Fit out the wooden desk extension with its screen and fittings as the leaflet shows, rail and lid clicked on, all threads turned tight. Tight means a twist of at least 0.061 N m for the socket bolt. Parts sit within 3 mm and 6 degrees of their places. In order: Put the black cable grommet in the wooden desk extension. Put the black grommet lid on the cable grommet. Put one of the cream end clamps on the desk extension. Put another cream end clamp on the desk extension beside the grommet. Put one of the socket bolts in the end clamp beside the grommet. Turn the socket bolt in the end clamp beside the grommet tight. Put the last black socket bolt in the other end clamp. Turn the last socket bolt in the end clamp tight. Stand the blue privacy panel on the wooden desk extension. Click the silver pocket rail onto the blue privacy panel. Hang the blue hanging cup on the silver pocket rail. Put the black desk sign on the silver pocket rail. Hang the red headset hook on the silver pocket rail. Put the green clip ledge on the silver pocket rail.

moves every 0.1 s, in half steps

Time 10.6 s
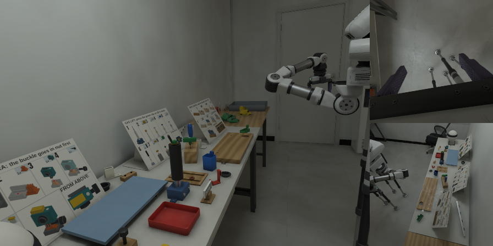C513 R715556620511599511599489495110e627528586

hold
R500494500
R500482500e500482500
R500464500e500464500
R500452500e500454500
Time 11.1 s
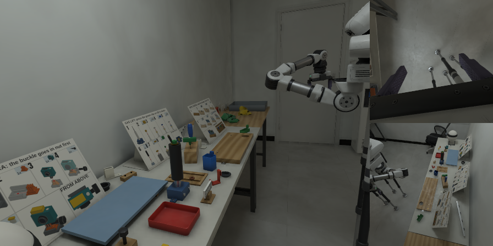C513 R715551620511599511599489495110e627524586

R500448500e502452499
R500454500e502456499
R500462500e500462500
R500468500e498464501
R500478500e498470501
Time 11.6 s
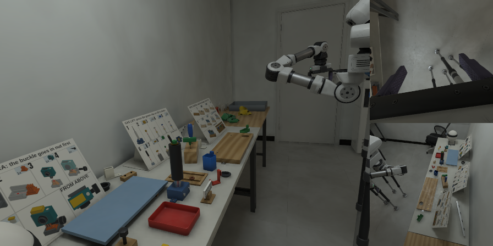C513 R715539620511599511599489495110e627512586

hold
hold
hold
hold
hold
R500498500 B501500500
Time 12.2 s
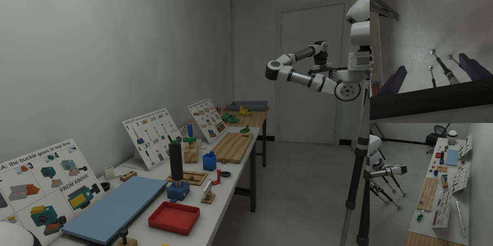C513 R715539620511599511599489495110e627511586

B506502502
B515506504
B524510507
B532513509
B539515511
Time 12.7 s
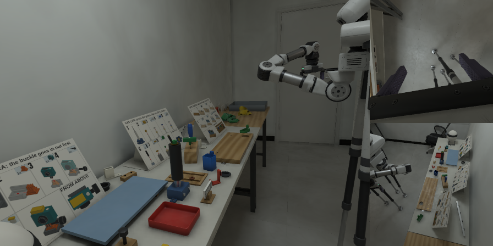C513 R703539622511599511599489497110e615510586

B546518513
B552521515
B556523516
B560524517
B563525518
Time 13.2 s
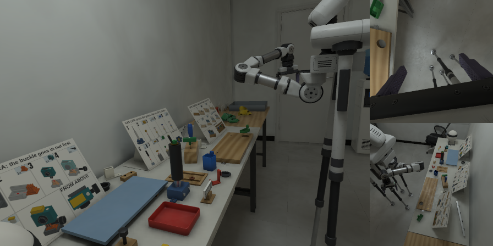C513 R662538627510599512599489503110e581510586

B564526518
B564526518
B564526518
B562525518
B558524517
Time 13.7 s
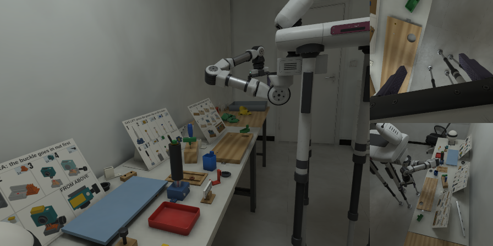C513 R617539629510599512599489510110e540511582

B554522515
B549520514
B543517512
B536514510
B528511508
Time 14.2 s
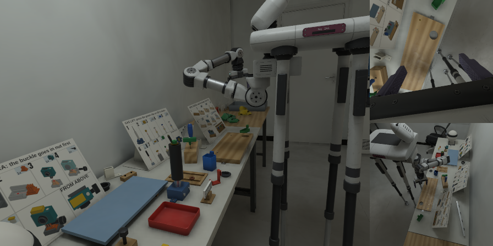C513 R589539629509599513598489514110e509511578

B520508506
B511505503
hold
hold
hold
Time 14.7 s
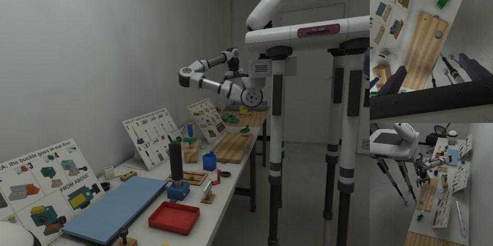C513 R582538628509599513598489515110e503511577

hold
hold
R476508482
R451518463500500500475
R426528444e463526392
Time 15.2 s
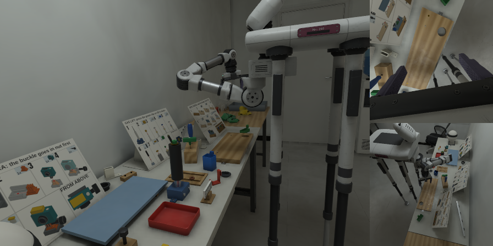C513 R577540625509599513598489515110e500514571

R412534434e465528362
R406536428e476532347
R406536428e490542353
R406536428e505538347
R407536430e522528343
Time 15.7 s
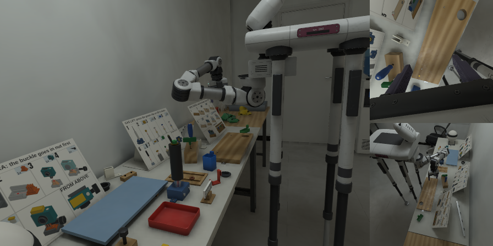C513 R549551605509599513598489515085e495524531

R406536428e537528354
R406534428e549526361
R404536430500492500500e558528372
R405536431501484502500e568516379
R405536431503476505500e573518393
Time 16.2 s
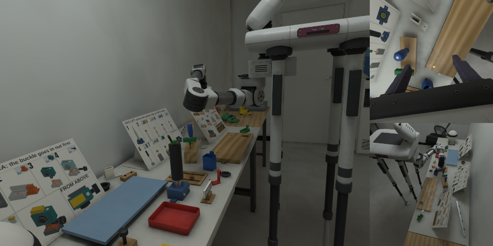C513 R523561586508599515597489523085e508531494

R403534431506468506500
R401536432506462506500
R401536432504458507500
R401536432504458507500
R401534432506456508500
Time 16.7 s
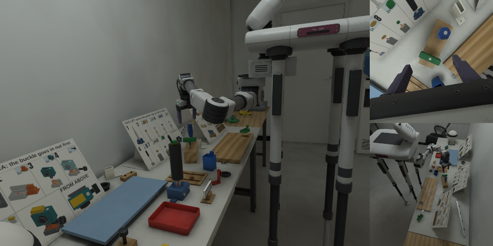C513 R496571567497598521583491555085e526541474

R401536432504454509500
R398536431504454509500
R398536431504454509500
R400534430503452512500
R399534428501450512500e514524493
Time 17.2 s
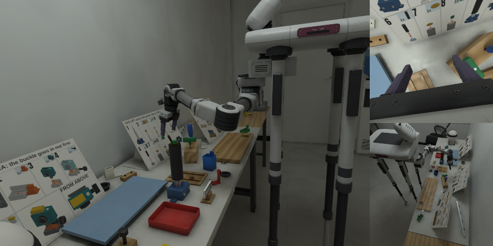C513 R472579550481596521557494582085e536548468

R399536428502450511500
R398536431501452512500
R399534428498452511500
R399534428498452511500
R399536428498454511500
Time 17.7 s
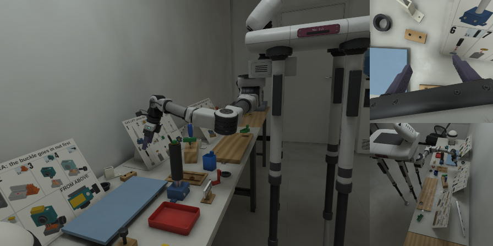C513 R442590528465593507512497599085e535552469

R400536427498454511500
R401534429498456511500
R401534429495458511500
R401536429495458511500
R403538431495460511500
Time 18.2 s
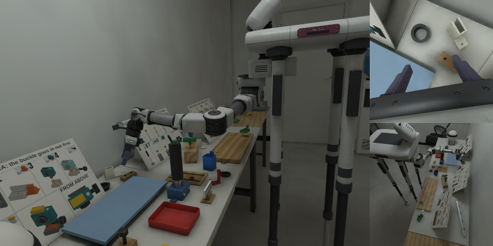C513 R416600508458590489473499596085e525554477

R406540436496464508500
R423542451496474505500
R445542469496484505500
R472526487498492504500
R488508501
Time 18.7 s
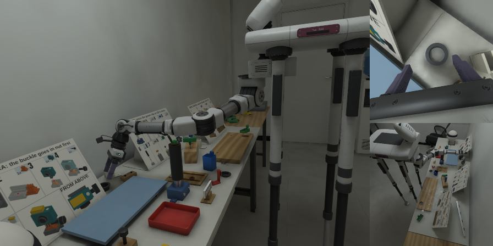C513 R402609497458589480457500590085e515556487

hold
hold
hold
hold
R499498503
hold
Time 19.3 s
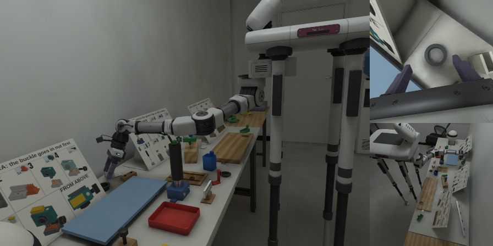C513 R402609498458588480457500590085e515556488

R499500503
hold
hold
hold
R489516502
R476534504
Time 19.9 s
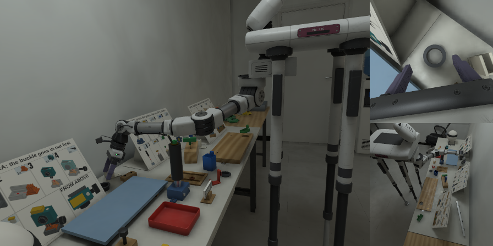C513 R400611499458588480457500590085e514556489

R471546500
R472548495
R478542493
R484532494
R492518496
